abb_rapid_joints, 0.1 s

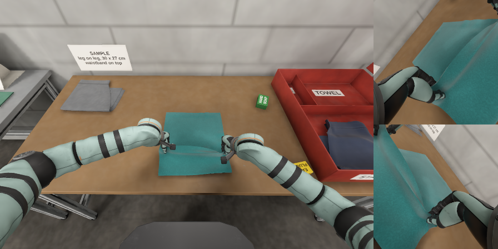R joints 21 35 -40 105 39 -76 60, 449 -159 850, -1 0 -100, 98 22 -1, 0, tips 13 30 105, 18 42 106, 3 41 106. L joints 46 35 -64 95 58 -80 82, 455 90 852, -21 -1 -98, -96 17 21, 0, tips 14 -30 105, 18 -43 106, 4 -37 104. Torso joints 341. Base. Head 0 49. Camera 91 0 1466, 63 0 -78, 0 -100 0
T_ROB_R: MoveAbsJ [21.4,35.1,-39.6,104.6,38.5,-76.4,60.1], vmax, fine, tool0;
T_ROB_R: g_MoveTo 0.0;
T_ROB_R: Set_thumb [13.3,30.5,105.2];
T_ROB_R: Set_index [18.1,42.4,105.6];
T_ROB_R: Set_middle [3.1,40.8,105.7];
T_ROB_L: MoveAbsJ [46.4,35.5,-64.0,94.6,57.6,-79.9,82.1], vmax, fine, tool0;
T_ROB_L: g_MoveTo 0.0;
T_ROB_L: Set_thumb [14.2,-30.4,105.4];
T_ROB_L: Set_index [18.2,-43.1,105.8];
T_ROB_L: Set_middle [3.5,-36.9,104.4];
Set_torso [340.9];
Set_base [0.0,0.0,0.0];
Set_head [0.1,48.6];

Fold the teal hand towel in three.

T_ROB_R: MoveAbsJ [22.9,34.2,-40.0,100.4,38.0,-73.4,58.2], vmax, fine, tool0;
T_ROB_R: Set_thumb [19.2,72.2,78.5];
T_ROB_R: Set_index [14.4,14.4,88.3];
T_ROB_R: Set_middle [4.8,26.7,96.3];
T_ROB_L: MoveAbsJ [48.0,33.5,-64.1,88.2,60.4,-77.9,77.7], vmax, fine, tool0;
T_ROB_L: g_MoveTo 0.3;
T_ROB_L: Set_thumb [19.4,-72.7,78.5];
T_ROB_L: Set_index [14.7,-15.5,88.6];
T_ROB_L: Set_middle [5.1,-25.2,96.5];
Set_base [0.0,-0.2,0.0];
Set_head [0.2,48.5];
